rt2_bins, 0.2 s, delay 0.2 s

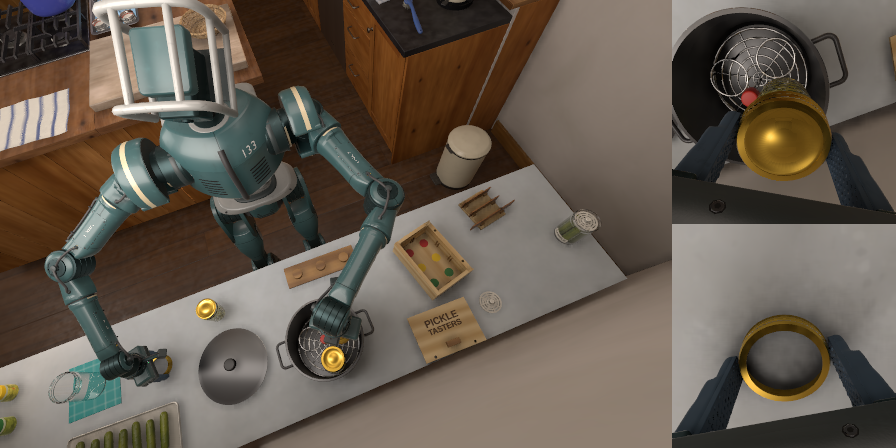R 417 -495 16, -1 0 -100, 96 26 -1, 72. L 560 111 292, 0 1 -100, 58 81 0, 71. Base. Camera 670 124 1130, -42 9 -90, 35 93 -7

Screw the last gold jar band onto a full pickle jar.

0 126 132 159 128 128 145 116 113 129 126 128 128 128 116 128 128 128
